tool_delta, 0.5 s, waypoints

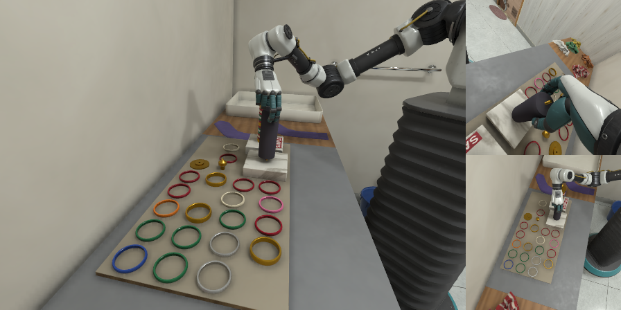R 123 226 730, 1 100 0, 13 0 -99, 51, tips 15 10 124, 23 76 125, 6 76 125, -11 43 56, -22 42 51. Base. Camera 438, 1 45 89, 100 -2 0

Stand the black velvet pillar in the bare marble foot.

R503501501500500500485t500524496i499489498m501490497r500500500l501499500 B501500501
